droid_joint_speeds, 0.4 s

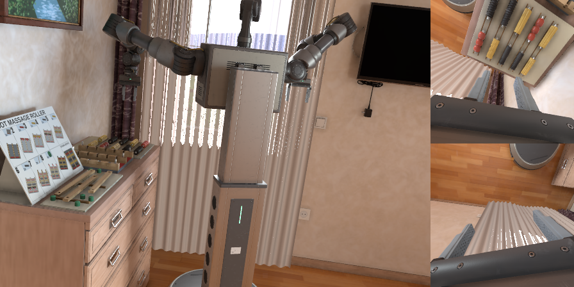R joints -12 132 2 133 -51 21 146, 344 -450 348, 0 0 -100, 0 100 0, 110. L joints 120 51 -133 97 -69 16 125, 513 448 264, 0 0 -100, 12 99 0, 46. Torso joints 892. Base. Camera -1693 612 601, 93 -28 -24, -26 -96 11

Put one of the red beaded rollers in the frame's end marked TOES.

[0.00, 0.00, 0.00, 0.01, 0.00, 0.00, 0.01, 0.00, -0.50, 0.46, 0.27, 0.01, 0.03, -0.42, -0.56, 0.59, 0.001, 0.000, 0.000, 0.000]
